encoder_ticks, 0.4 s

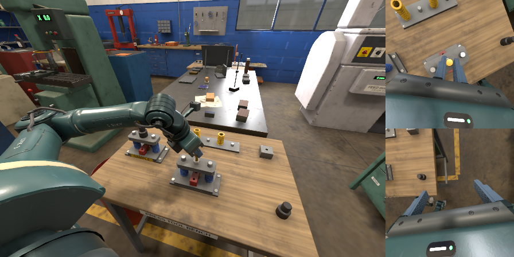R joints 73 72 -47 125 -91 93 28, 418 -280 243, 40 16 -90, 38 -92 0, 110. L joints 68 68 -62 135 -110 79 41, 412 209 152, 45 -20 -87, -41 -91 -1, 17. Torso joints 404. Base. Camera 105 44 489, 71 41 -57, 50 -86 0
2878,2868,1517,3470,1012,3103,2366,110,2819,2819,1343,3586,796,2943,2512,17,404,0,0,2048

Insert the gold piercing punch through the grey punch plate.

2876,2869,1517,3471,1011,3101,2366,110,2815,2830,1315,3590,773,2912,2517,9,405,0,0,2048
